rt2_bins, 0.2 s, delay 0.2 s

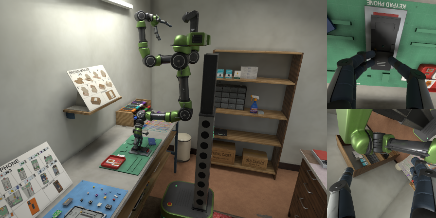R 303 -113 1762, -56 -42 -71, 50 51 -70, 126, tips 0 -75 146, 12 74 147, -12 74 147. L 384 301 914, 4 0 -100, 1 100 0, 28, tips 0 23 145, 12 -22 145, -12 -22 146. Base. Camera -202 1627 1694, 26 -91 -31, -96 -28 2

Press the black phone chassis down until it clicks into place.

0 128 128 128 128 128 128 0 128 128 128 128 128 128 128 128 128 128 128 126 128 128 128 255 128 119 123 128 135 125 128 135 125 128 128 128
